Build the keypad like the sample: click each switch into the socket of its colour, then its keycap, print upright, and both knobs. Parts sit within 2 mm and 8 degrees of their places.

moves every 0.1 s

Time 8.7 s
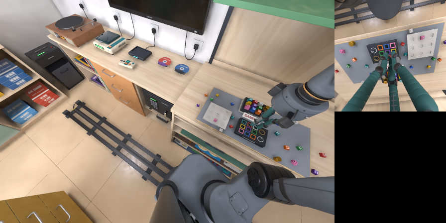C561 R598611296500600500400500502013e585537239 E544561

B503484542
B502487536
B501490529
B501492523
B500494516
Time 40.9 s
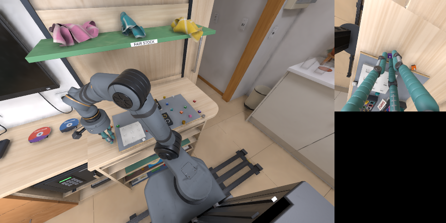C548 R423640326500600500400500496019e476546312 E476548

hold
hold
hold
hold
R500497500
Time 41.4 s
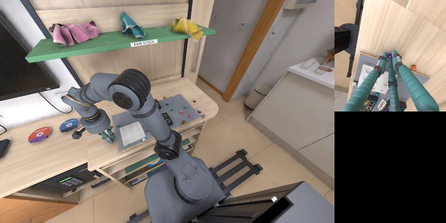C548 R423640326500600500400500496018e476546312 E476548

R500491500
R507486503500498500500
R521483509500493499500
R536483516499486499500
R549485521499478500500
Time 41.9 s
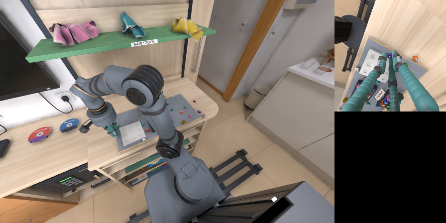C548 R434632331500600500402500481018e486544313 E476548

R555488524500471500500
R558490524500468499500
R558493525500467498500
R558495526500466499500
R556496524500467499500
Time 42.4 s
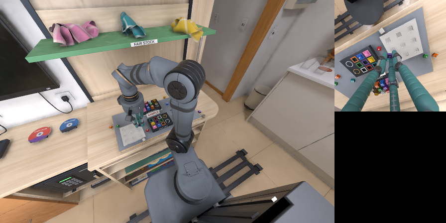C548 R466628344499600500431499428018e512541314 E476548

R552498522500470499500
R544500520501474498500
R536502516501479498500
R525503511500485499500
R515504507500490500500
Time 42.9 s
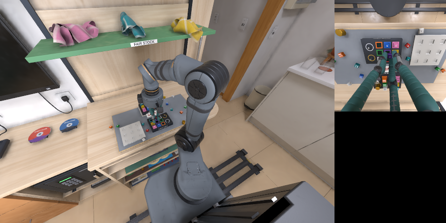C548 R485628353500600500464500407018e526541314 E476548

R507504504500495500500
R503502501
hold
hold
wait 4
R499504500500499500500
